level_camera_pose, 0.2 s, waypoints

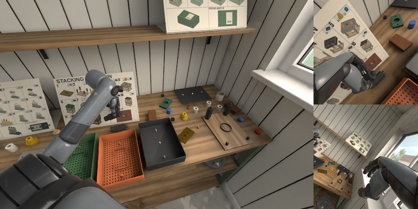R 538 172 -33, -10 82 56, -13 -57 81, 44, tips 16 16 123, 26 76 124, 6 77 125, -13 40 66. L -221 491 483, 3 94 -34, 5 -34 -94, 23, tips 16 -24 123, 25 -63 125, 6 -63 124, -13 -42 57. Base. Head 30 42. Camera 618, 0 67 74, 100 0 0
R634543242490582556487443581044t500500500i500500500m500500500r500500500 L445623371503594466505466406023t500500500i500500500m500500500r500500500 B500500500 E500500

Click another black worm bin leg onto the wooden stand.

Rt500499500i500501500m500501499r500501499 L460621374512593466499466406008t504470491i499518494m500512495r500501500
